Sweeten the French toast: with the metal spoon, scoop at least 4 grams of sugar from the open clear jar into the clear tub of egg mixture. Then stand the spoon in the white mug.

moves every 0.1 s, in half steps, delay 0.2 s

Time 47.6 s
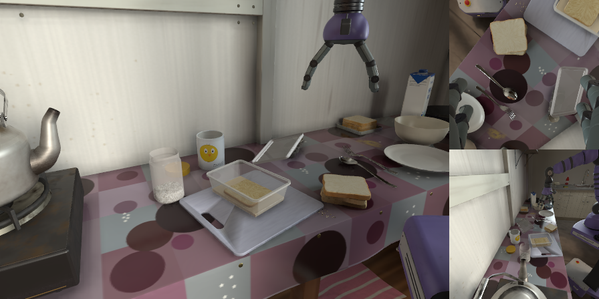C522 R566526417500600500406500535126t518426647i518574647m482574647r482426647e602440345

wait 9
R502502500
R512512498500494500500t500506500i500494500m500494500r500506500
R524526497500484500500t500512500i500489500m500489500r500511500
R544546496500472500500t500511500i500489500m500489500r500511500
R560564494500462500500t500509499i500489499m500489499r500510499
R570576493500456500500t500506500i500489500m500489500r500511500
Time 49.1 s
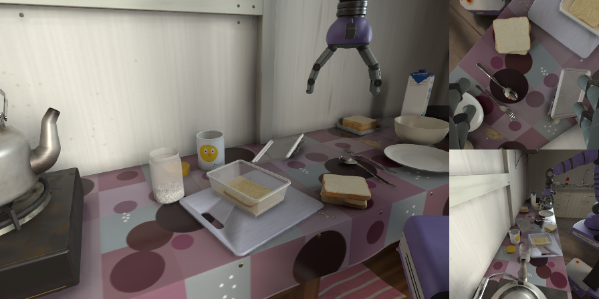C522 R569529416500600500405500530119t518433647i518567647m482567647r482433647e603440345

R574580491500454500500t500505500i500489500m500489500r500511500
R574580491500454500500t500505500i500488500m500488500r500512500
R574578493502456500500t500507500i500489498m500489498r500511498
R564576494502460498500t500508500i500489493m500489493r500511493
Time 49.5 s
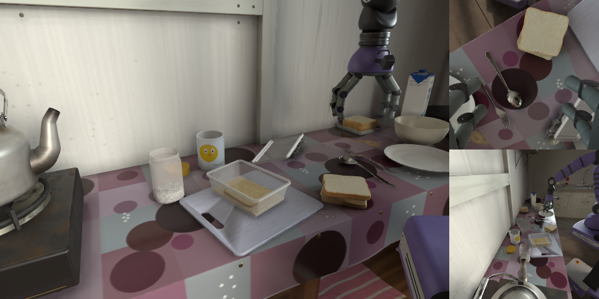C522 R586547415500600500400500493093t518443647i518552647m482552647r482448647e608441348

R552572494500466498500t500508500i500488487m500488487r500512487
R536566495500476500500t500509497i500493491m500493491r500507491
R524562497500484500500t500509493i500496493m500496493r500504493
R518558499500490498500t500509490i500498495m500498495r500503495
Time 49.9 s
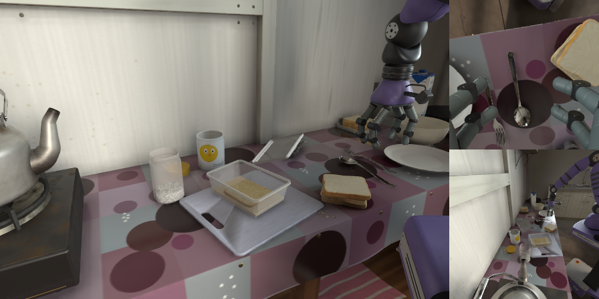C522 R598562413500600500405500468070t518452647i518538640m482538640r482462640e612443354

R514552499500492500500t500507491
R510538498500494500500i500499498m500499498r500501498
R506522500502496500500t500503496
R502510500t500503498i500499500m500499500r500501500
